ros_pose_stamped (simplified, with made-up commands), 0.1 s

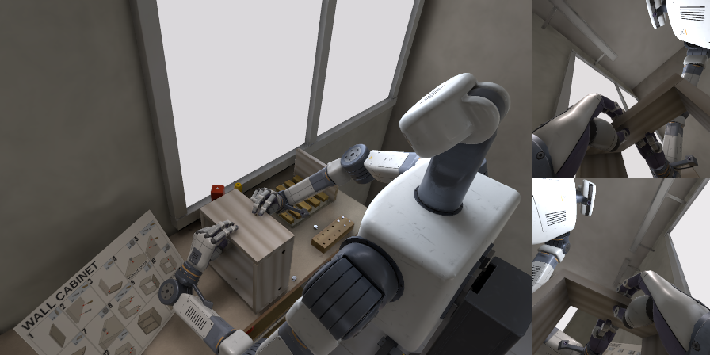R 483 15 247, -29 96 2, 1 -2 100, 11, tips 17 39 123, 27 65 127, 5 65 127, -10 43 56, -22 42 50. L 487 118 248, 8 -100 -2, -1 2 -100, 11, tips 16 -39 123, 26 -65 127, 7 -65 128, -10 -43 56, -22 -42 51. Base. Camera -71 545 1031, 54 -55 -64, -69 -73 4
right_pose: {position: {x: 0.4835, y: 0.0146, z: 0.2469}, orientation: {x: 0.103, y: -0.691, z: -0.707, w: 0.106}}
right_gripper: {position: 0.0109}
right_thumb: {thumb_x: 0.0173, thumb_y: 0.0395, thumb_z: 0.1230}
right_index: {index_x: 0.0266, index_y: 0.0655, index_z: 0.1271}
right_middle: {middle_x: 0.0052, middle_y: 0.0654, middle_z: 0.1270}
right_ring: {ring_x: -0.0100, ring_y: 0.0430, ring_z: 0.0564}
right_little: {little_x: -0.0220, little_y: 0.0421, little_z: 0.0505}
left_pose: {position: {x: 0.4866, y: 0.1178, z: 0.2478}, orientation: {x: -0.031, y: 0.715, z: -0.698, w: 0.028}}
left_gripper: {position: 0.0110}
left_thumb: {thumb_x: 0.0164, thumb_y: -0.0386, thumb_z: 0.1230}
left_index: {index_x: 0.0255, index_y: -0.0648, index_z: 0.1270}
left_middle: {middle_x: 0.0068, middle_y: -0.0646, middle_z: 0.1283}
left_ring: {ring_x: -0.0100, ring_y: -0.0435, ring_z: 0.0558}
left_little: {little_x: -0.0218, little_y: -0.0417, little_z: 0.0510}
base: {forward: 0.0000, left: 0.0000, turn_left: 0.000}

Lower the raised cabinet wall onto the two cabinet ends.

right_pose: {position: {x: 0.4834, y: 0.0158, z: 0.2469}, orientation: {x: 0.103, y: -0.691, z: -0.707, w: 0.107}}
right_gripper: {position: 0.0149}
right_thumb: {thumb_x: 0.0173, thumb_y: 0.0365, thumb_z: 0.1230}
right_index: {index_x: 0.0266, index_y: 0.0685, index_z: 0.1271}
right_middle: {middle_x: 0.0052, middle_y: 0.0684, middle_z: 0.1270}
right_ring: {ring_x: -0.0101, ring_y: 0.0425, ring_z: 0.0560}
right_little: {little_x: -0.0214, little_y: 0.0413, little_z: 0.0509}
left_pose: {position: {x: 0.4869, y: 0.1168, z: 0.2470}, orientation: {x: -0.032, y: 0.715, z: -0.697, w: 0.027}}
left_gripper: {position: 0.0156}
left_thumb: {thumb_x: 0.0164, thumb_y: -0.0347, thumb_z: 0.1230}
left_index: {index_x: 0.0255, index_y: -0.0678, index_z: 0.1260}
left_middle: {middle_x: 0.0078, middle_y: -0.0676, middle_z: 0.1273}
left_ring: {ring_x: -0.0101, ring_y: -0.0437, ring_z: 0.0556}
left_little: {little_x: -0.0212, little_y: -0.0408, little_z: 0.0518}
base: {forward: 0.0000, left: 0.0002, turn_left: 0.000}
